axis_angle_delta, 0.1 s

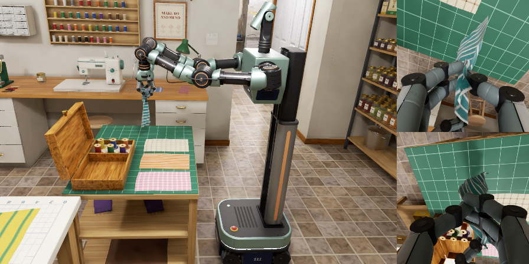R 704 -43 1119, 18 16 -97, -98 6 -17, 0, tips 0 3 142, 12 9 145, -12 9 145. L 676 44 1098, -1 -18 -98, 96 29 -6, 0, tips 0 4 142, 12 -7 145, -12 -6 145. Base. Camera 516 1661 1582, -7 -92 -40, -100 6 3

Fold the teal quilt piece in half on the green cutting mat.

right position: 0.0 0.0 0.0; thumb: 0.0 1.4 -0.8; index: 0.0 -1.2 -0.5; middle: 0.0 -1.2 -0.6
left position: 0.0 0.0 0.0; thumb: 0.0 -0.3 -0.1; index: 0.0 0.6 -0.3; middle: 0.0 0.6 -0.3
base: 0.0 0.0 0.0
